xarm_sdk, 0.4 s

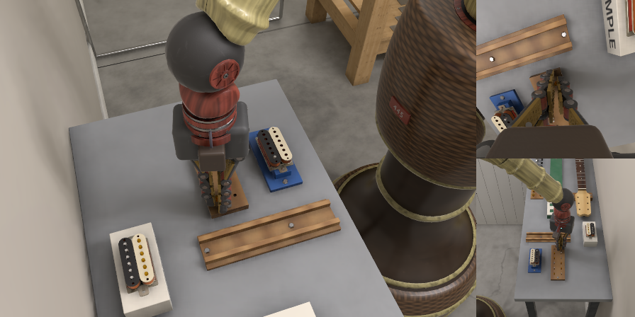R 629 97 35, 0 0 -100, 94 -35 0, 4. Camera 751 464 644, -24 -55 -80, -92 40 0
arm.set_servo_cartesian([629.2, 96.9, 35.4, -179.8, 0.1, 69.5])
arm.set_gripper_position(24)

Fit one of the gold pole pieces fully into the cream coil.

arm.set_servo_cartesian([629.0, 97.4, 42.0, -179.8, 0.1, 69.5])
arm.set_gripper_position(0)
